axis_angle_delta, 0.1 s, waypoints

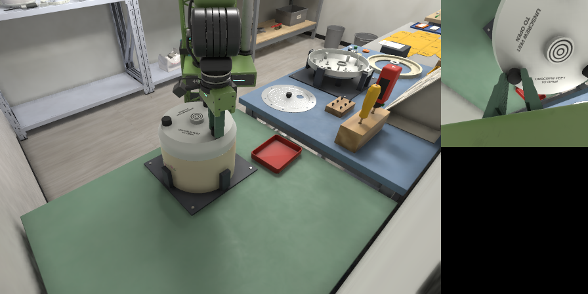R 826 4 179, 0 0 -100, -94 -33 0, 25. Base. Camera 1347 -14 585, -75 4 -66, 5 100 0

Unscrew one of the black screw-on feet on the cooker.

position: 0.0 0.0 -0.1; rotation: 0.00 0.00 1.00 29.1; gripper: 1.5
base: 0.0 0.0 -0.1
